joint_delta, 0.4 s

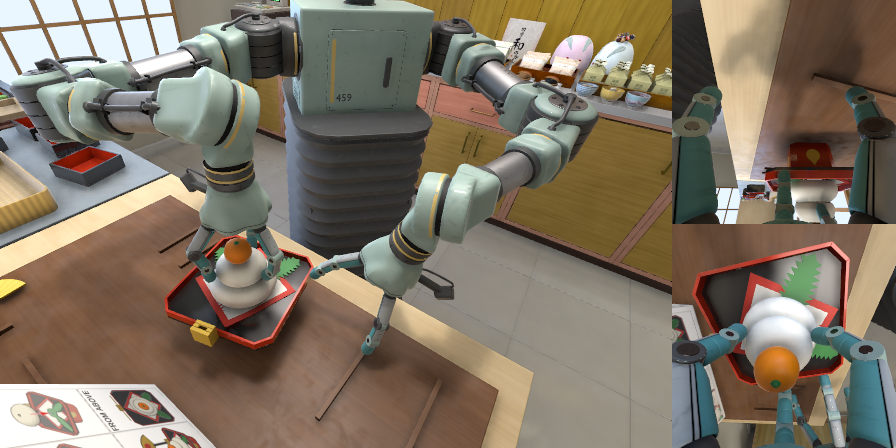R joints 82 55 -76 116 -133 122 92, 443 -275 134, 0 0 -100, -28 96 0, 75, tips 0 -54 146, 38 20 146, -33 21 146. L joints 84 6 -95 74 -100 84 38, 490 -98 62, -20 -32 -93, 98 -7 -19, 142, tips 0 82 147, 71 -41 147, -73 -42 146. Torso joints 332. Base. Camera 825 -236 515, -75 20 -63, 22 97 5

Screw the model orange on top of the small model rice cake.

R502507499502504498485495t500505500i499499500m501498500 L500499500500499499502500t500500500m501500501 B500500500
